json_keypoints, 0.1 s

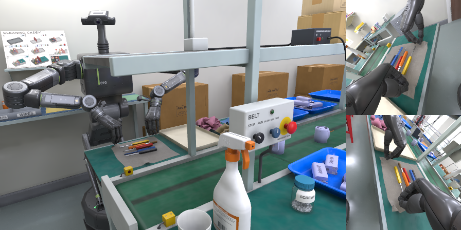R 386 -91 36, 2 3 -100, 70 71 4, 0, tips 14 43 124, 22 52 126, 4 50 125, -13 51 122, -28 53 109. L 386 99 35, 2 -2 -100, -71 70 -3, 0, tips 15 -42 125, 22 -52 126, 4 -50 125, -13 -51 122, -27 -53 109. Base. Camera 1483 -398 461, -83 48 -27, 51 86 -5
{"right": {"points": [383.2, -94.2, 155.5, 378.9, -98.0, 35.3, 392.9, -83.7, 36.0], "thumb": [14.1, 42.8, 124.0], "index": [21.7, 51.6, 125.7], "middle": [4.3, 50.4, 124.9], "ring": [-12.7, 50.8, 121.6], "little": [-28.0, 53.1, 109.3]}, "left": {"points": [383.5, 101.3, 154.6, 379.2, 105.7, 34.3, 393.5, 91.6, 35.0], "thumb": [14.6, -42.3, 124.9], "index": [21.8, -51.7, 125.7], "middle": [4.0, -49.7, 125.1], "ring": [-12.8, -50.8, 122.0], "little": [-27.4, -52.8, 109.5]}, "base": [0.0, 0.0, 0.000]}

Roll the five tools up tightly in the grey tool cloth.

{"right": {"thumb": [15.4, 46.4, 123.0], "index": [20.7, 48.7, 125.1], "middle": [3.5, 49.9, 125.1], "ring": [-12.7, 51.3, 121.7], "little": [-27.9, 53.1, 109.3]}, "left": {"points": [384.2, 100.3, 150.6, 379.9, 104.6, 30.4, 394.2, 90.6, 31.0], "thumb": [15.4, -45.4, 124.0], "index": [21.1, -49.1, 125.1], "middle": [4.0, -49.1, 124.9], "ring": [-12.8, -50.9, 122.0], "little": [-27.3, -52.8, 109.5]}, "base": [0.0, -0.1, 0.000]}
